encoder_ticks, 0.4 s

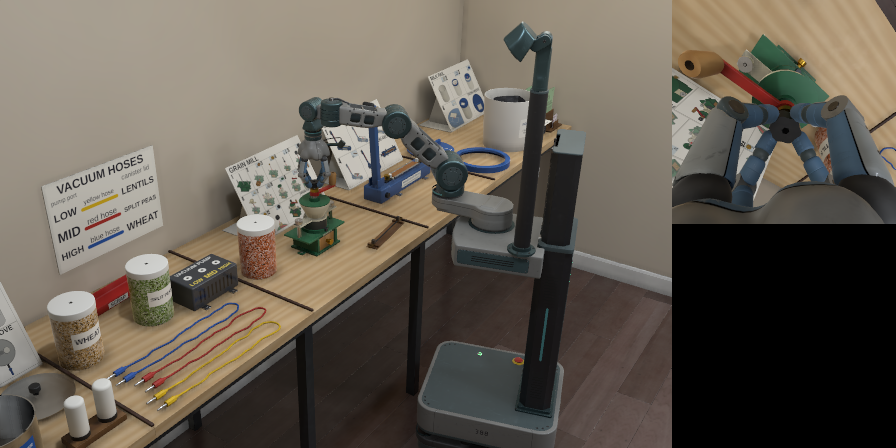R joints 10 -33 38 51 35 91 -80, 664 114 250, 0 0 -100, 38 93 0, 29, tips 0 -22 157, 24 0 157, 0 27 157, -25 0 156. Torso joints 579. Base. Camera -208 2337 1280, 30 -84 -45, -94 -33 -1
2164,1668,2486,2632,2445,3078,1142,29,0,-22,157,24,0,157,0,27,157,-25,0,156,579,0,0,2048

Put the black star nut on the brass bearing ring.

2016,1846,2487,2638,2589,3069,1551,14,0,-4,148,-5,-1,140,-1,-2,141,3,-1,141,579,0,0,2048
